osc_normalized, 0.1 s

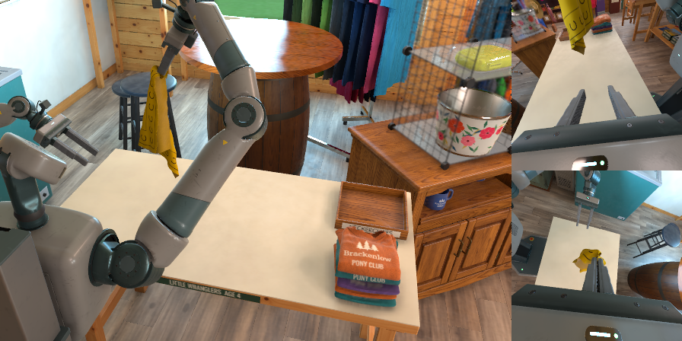R 552 -134 536, 18 50 -85, 98 -1 21, 2. L 515 140 216, 0 -82 -58, -100 0 0, 55. Base. Camera -654 -675 1045, 82 17 -55, 22 -97 2

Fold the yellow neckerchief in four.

[-0.003, -0.004, -0.005, -0.001, 0.003, -0.042, 0.96, 0.002, -0.006, -0.001, -0.018, -0.005, 0.000, 0.14, 0.000, 0.000, 0.000]
